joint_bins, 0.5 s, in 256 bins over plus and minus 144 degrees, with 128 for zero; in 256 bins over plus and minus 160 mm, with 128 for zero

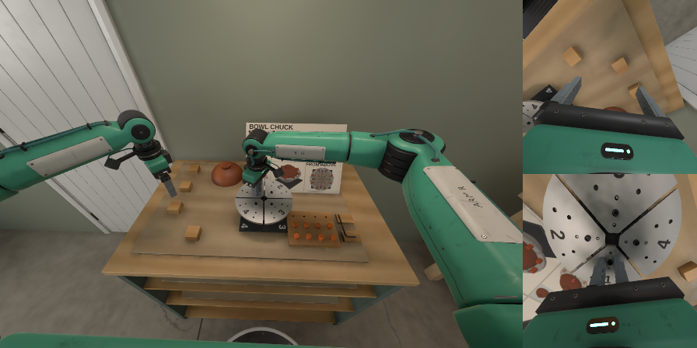R joints 92 12 -99 85 -88 81 -167, 595 37 113, 0 1 -100, -87 49 0, 16. L joints 90 62 -85 109 91 -95 2, 546 342 186, -1 0 -100, 70 71 0, 104. Torso joints 655. Base. Camera 140 5 603, 75 3 -66, 3 -100 0

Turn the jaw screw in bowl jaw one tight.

128 128 128 128 128 128 128 1 128 128 128 128 128 128 128 242 128 128 128 128
